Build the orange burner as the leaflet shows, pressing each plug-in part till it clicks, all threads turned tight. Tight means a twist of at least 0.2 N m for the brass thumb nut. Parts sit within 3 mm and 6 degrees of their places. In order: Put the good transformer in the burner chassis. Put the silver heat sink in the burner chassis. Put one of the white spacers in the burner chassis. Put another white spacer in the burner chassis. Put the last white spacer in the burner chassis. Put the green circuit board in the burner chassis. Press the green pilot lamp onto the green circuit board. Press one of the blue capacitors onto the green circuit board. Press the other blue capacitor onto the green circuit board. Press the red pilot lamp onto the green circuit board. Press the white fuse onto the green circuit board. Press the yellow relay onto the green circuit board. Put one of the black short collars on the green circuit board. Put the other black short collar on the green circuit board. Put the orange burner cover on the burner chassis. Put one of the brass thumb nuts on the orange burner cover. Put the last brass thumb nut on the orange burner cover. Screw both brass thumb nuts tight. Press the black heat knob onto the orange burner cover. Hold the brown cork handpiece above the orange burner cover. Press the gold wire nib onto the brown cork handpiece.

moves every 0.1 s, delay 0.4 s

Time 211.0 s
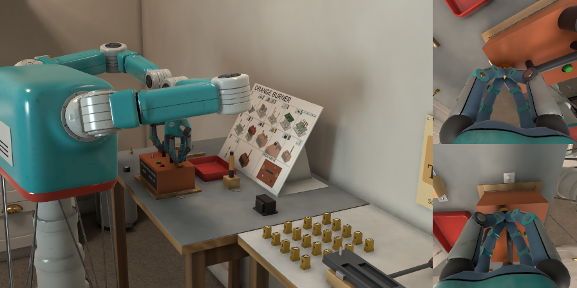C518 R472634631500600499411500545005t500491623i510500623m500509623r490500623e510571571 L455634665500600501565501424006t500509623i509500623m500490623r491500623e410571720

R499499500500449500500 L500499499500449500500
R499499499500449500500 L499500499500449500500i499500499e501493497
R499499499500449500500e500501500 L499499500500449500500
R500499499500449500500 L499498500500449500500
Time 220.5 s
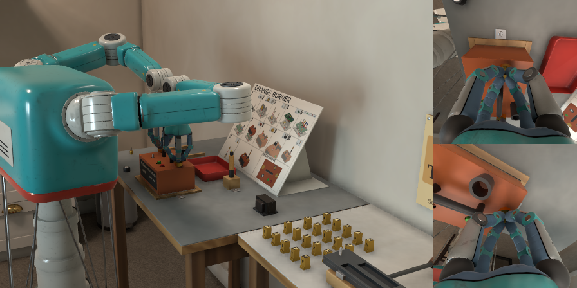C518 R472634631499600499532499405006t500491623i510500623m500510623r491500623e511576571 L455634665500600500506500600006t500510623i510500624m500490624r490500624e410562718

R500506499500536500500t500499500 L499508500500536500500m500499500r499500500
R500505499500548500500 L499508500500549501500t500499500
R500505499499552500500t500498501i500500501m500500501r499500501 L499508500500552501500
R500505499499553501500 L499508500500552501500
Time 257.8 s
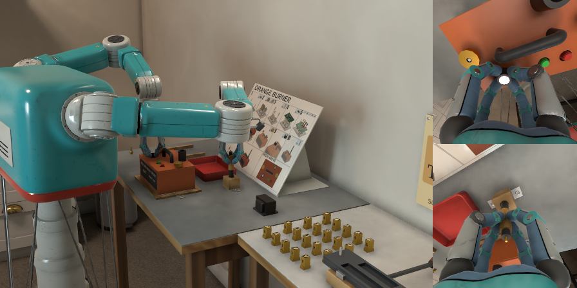C518 R512638641500600500430500428010t500490622i511500622m500513623r488500622e511587569 L450637653502600500578498437016t500514621i515500622m500484622r486500621e414564713

R465468503500480500500 L495480509
R460471504500477500500i468501473r533501474e497477510 L489480524m500498500
R458473504500476500500i468501473r532501474e496476512 L484484539t500502501i503500501m500498501r497500501
R457475504500476500500t500525482i468501473r532501474e494481515 L480492546t500503501i503500501m500497501r497500501
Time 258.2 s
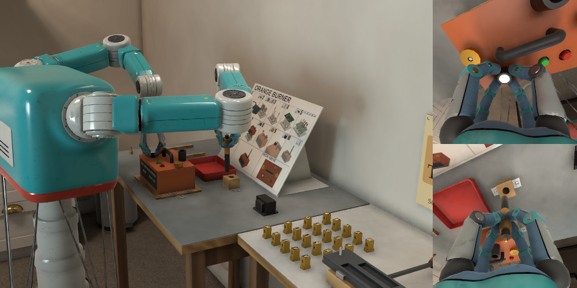C518 R504621642500600500444500417010t500490622i511500622m500513623r488500622e511580570 L449634654502600500578498437022t500518622i518500622m500482622r483500622e413562714

R458478504500476500500i468501473r532501474e493478515 L480500547500500501500i503500501r497500501
R462483503500478500500i468501473r532501474e492480516 L480505548t500502501
R468487503500482500500i468502474r532502474 L480507547r498500501
R479497502500489500500i468502474r532502474 L480510547e459504521
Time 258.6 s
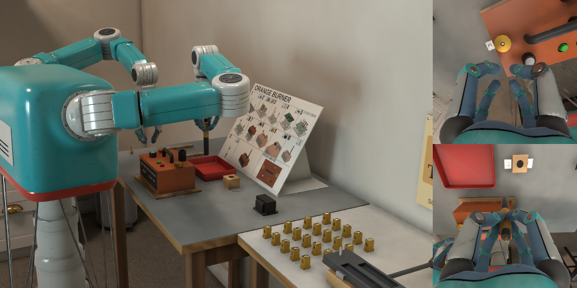C518 R486610644500600500478500402010t500490622i511500622m500513623r488500622e509570575 L442629671502600500578498437027t500520622i520500622m500480622r480500622e401558725

R491505501500495500500i468502474r532502474 L481512546e459503518
R497505499500498501500i468502474r532502474 L482514546
R499501499i468502473r532502474 L481515546501500501500
Rt500525481i468502473r532502474 L481516545
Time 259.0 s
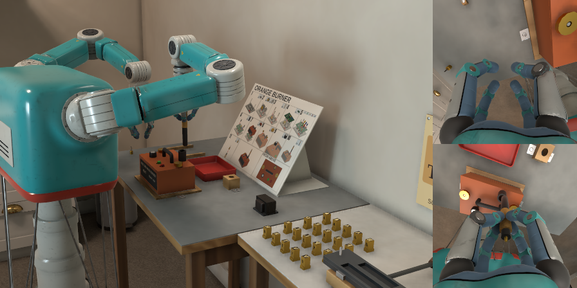C518 R475606645500600500500500400010t500490622i511500622m500513623r488500622e507565581 L434632690501600500578499437030t500522623i521500623m500478623r478500623e382560737

Ri468502473m500463467r532502474 L482517544
Ri468502473r532502474 L484517538
Ri468502473r532502474 L487516531
Ri468502474m500463468r532502474 L492514519500500500500
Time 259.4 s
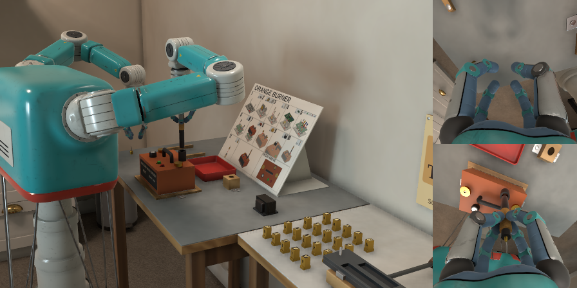C518 R474608645499600500502500400010t500490622i511500622m500513623r488500622e507566581 L425641712500600500578500437030t500522623i521500623m500478623r478500623e365564742

Ri468502474r532502474 L497511508
Ri468502474r532502474 L499506502
Ri468502474r532502474
Ri468502474r532502474 L499499499
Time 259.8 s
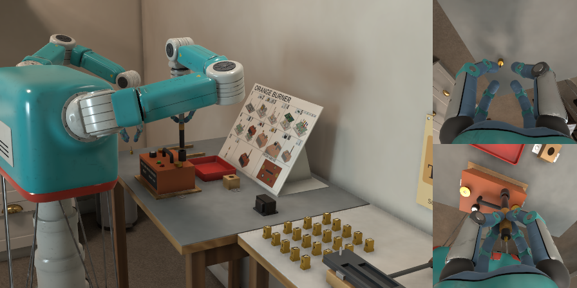C518 R474608645499600500502500400010t500490622i511500622m500513623r488500622e507566581 L420647724500600500578500437030t500522623i521500623m500478623r478500623e356567744

Ri468503474m500463467r532503474
R499499500i468503474r532503474 L499500499t500496500i497500500m500503500r504500500
R499501501498500499500i468503474r532503475 L499505499t500495500i496500500m500504500r505500500
R499503502497500499500i468503474r532503475 L498510498t500495500
R499503501i468503474r532503475 L498516499t500495500i496500500m500504500r505500500e506505500
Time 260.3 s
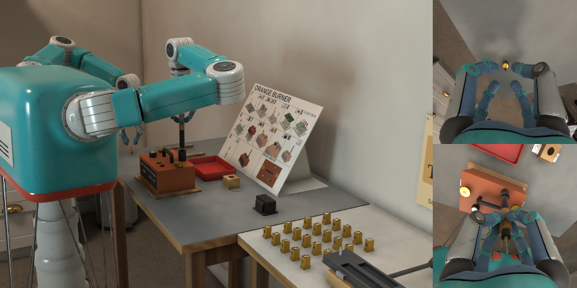C518 R474608645500600500502500400010t500490622i511500622m500513623r488500622e507566581 L420649724500600500578500437030t500522623i521500623m500478623r478500623e356568744

R499503500499500500500i468503474r532503475 L499519499t500495500i496500500m500504500r505500500
R499503499i468503474r532503475 L500514499t500495500i496500500m500504500r505500500
R499503500i468503475r532503475 L499508500t500495500i496500500m500504500r505500500
R499502500i468503475r532503475 L499503500t500495500i496500500m500504500r505500500
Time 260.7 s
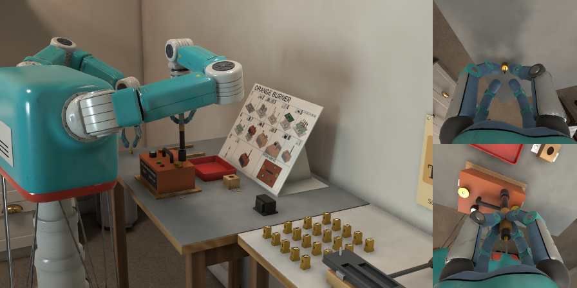C518 R474609646500600498502498400010t500490622i511500622m500513623r488500622e506566583 L419654724500600500578500437021t500516623i518500623m500482623r483500623e357570744

R499502499i468503475r532503475 Lt500495500i496500500m500504500r505500500
Ri468503475r532503475 Lt500495500i495500500m500505500r506500500
Ri468503475r532503475 Lt500500499i497500500m500499500r506500500
Ri468503475r532503475 Lt500494496i492500495m500509495r509500494
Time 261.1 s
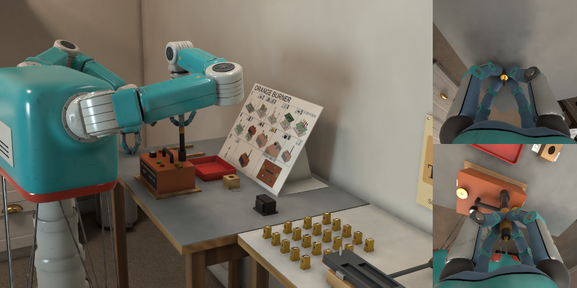C518 R474611646500600497502497400010t500490622i511500622m500513623r488500622e506567583 L419659724500600500578500437011t500510623i514500623m500486623r488500623e358572744

Ri468503475r532503475 Lt500484489i477500485m500523485r523500483
Ri468503475r532503476 Lt500475482i467500472m500534473r533500470
Ri468503475m500462466r532503475 Lt500475481i465500470m500535470r533500469
Ri469503475r532503475 Lt500477482i465500469m500536469r531500471
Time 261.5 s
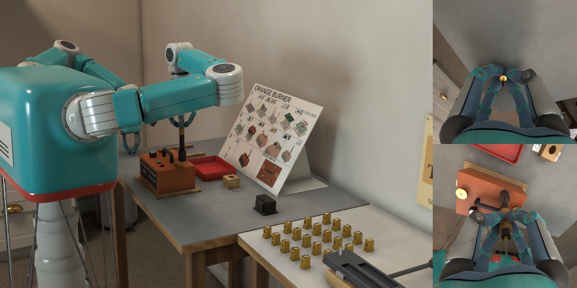C518 R474612646500600497502497400010t500490622i511500622m500513623r488500622e506568583 L419659724500600500578500437009t500509623i512500624m500487623r491500625e358572744

Ri469503475r532503475 Lt500480484r529500474
R500500500i469503475r532503475 Lm500536470
R500506500i469503475r532503475 Lm501536470
R499512499i469503475r532503475 Li465499469m501536470r530500472
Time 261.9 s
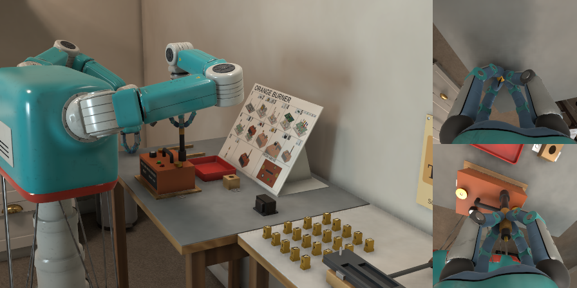C518 R474611646500600497502497400010t500490622i511500622m500513623r488500622e506568583 L419659724500600500578500437003t500504621i511500623m500487623r495500621e358572744

R499513499i469504475r532504475 Lt500481485i466499470m501536470
R499511500i469504475r532504475
R499507500i469504475r531504475 Li465499469m501536470
R499504499i469504475r531504475 Li465499469m501536469
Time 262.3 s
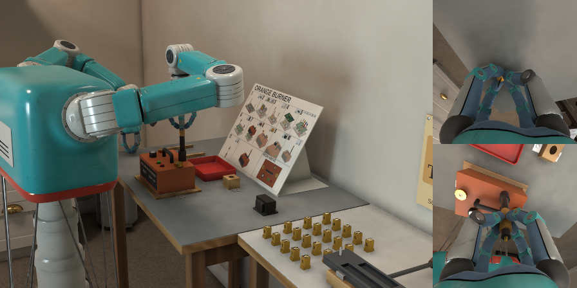C518 R474615646500600497502497400010t500490622i511500622m500513623r488500622e507569583 L419659724500600500578500437004t500504621i511500623m500487623r495500621e358572744

Ri469504476r531504476 Lt501481486i466498470m501536470
Ri469504476r531504476 Li466498470m501536470
Ri469504476r531504476 Li466498470m501536470
Ri469504476r531504476 Li466498470m501536469
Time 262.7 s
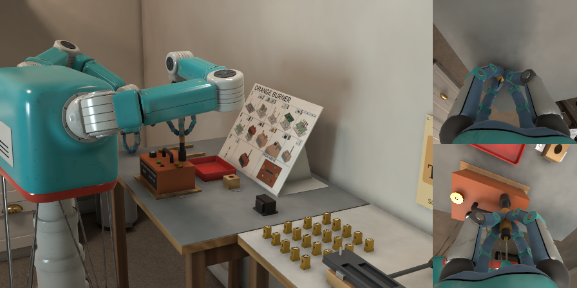C518 R474618646500600497502497400010t500490622i511500622m500513623r488500622e507572583 L419659724500600500578500437004t500504621i511500622m500487623r495500621e358572744

Ri469504476r531504476 Lt500486490i472498479m501529479r524500480
Ri469504476r531504476 Lt500495497i489499495m500511495r509500495
Ri469504476r531504476 Lt500500499i501500500m500499500r499500500
Ri469504476r531504476 Lt500502500i502500500m500498500r498500500
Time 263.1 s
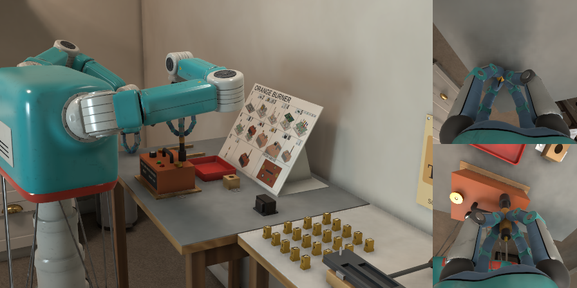C518 R474618646500600497502497400010t500490622i511500622m500513623r488500622e507572583 L419659724500600500578500437004t500504621i511500622m500487623r495500621e358572744

Ri469504476m500462465r531504476 Lt500503500i503500500m500498500r497500500
Ri469504476r531504476 Lt500504499i503500499m500497499r497500499
Ri469504476r531504476 Lt500511501i508500500m500492500r490500501
Ri469504476r531504476 Li507500500m500493500r490500501
